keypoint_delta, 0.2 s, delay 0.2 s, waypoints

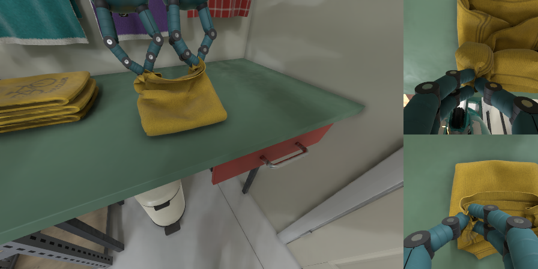R -14 75 328, 14 94 -31, -91 0 -41, 0, tips 0 -10 145, 12 5 145, -12 6 147. L -119 79 284, 14 94 -32, 92 0 39, 0, tips 0 13 145, 12 -3 147, -12 -2 146. Base. Head -15 42. Camera 1044, 0 67 74, 100 0 0

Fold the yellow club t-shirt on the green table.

R500498504518500508482500492t500488501i500516501m500516500 L498500502517500507483500493t500509500i500485499m500482501 B501500500 E500499
